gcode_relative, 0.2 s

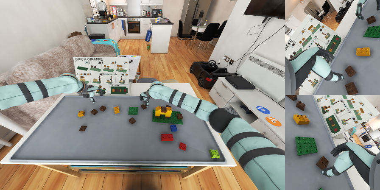R 641 -13 58, 0 0 -100, 85 53 0, 54, tips 13 6 104, 18 72 105, 4 72 105. L 623 283 123, 0 0 -100, -93 37 0, 55, tips 12 -5 104, 18 -73 106, 3 -74 105. Base. Head 0 31. Camera 189 1 553, 73 0 -68, 0 -100 0

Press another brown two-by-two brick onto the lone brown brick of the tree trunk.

T1 G91 G1 X0.6 Y0.0 Z-16.3 A-0.1 B-0.5 C0.0 S30.7
T1 M100 (thumb) 0.0 6.0 0.0
T1 M100 (index) 0.0 -7.0 0.0
T1 M100 (middle) 0.0 -7.9 0.0
